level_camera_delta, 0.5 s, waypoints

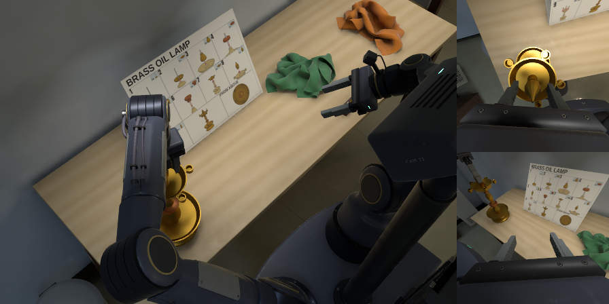R 250 910 754, -81 57 11, 14 0 99, 71. L -151 921 549, 0 100 0, 89 0 45, 59. Base. Camera 1199, 0 84 55, 100 0 0

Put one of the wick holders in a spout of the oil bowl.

R500500500 L500493499500447500501 B500500500
